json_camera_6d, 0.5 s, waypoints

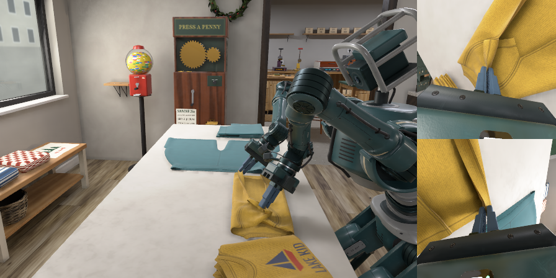R 139 125 1251, -62 74 27, -78 -62 -10, 5. L 171 201 956, -53 85 -1, 73 47 50, 3. Base. Camera 1296, 0 -96 -27
{"right": {"position": [0.139, 0.125, 1.251], "rotation": [-0.095, 0.270, -0.958, -0.779, -0.620, -0.097], "gripper": 0.005}, "left": {"position": [0.171, 0.201, 0.956], "rotation": [-0.425, -0.255, 0.869, 0.732, 0.468, 0.495], "gripper": 0.003}, "base": [0.000, 0.000, 0.000]}

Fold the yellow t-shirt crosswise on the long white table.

{"right": {"position": [0.143, 0.127, 1.252], "rotation": [-0.095, 0.266, -0.959, -0.786, -0.611, -0.092], "gripper": 0.007}, "left": {"position": [0.177, 0.203, 0.957], "rotation": [-0.426, -0.255, 0.868, 0.731, 0.468, 0.496], "gripper": 0.000}, "base": [0.000, 0.000, 0.000]}
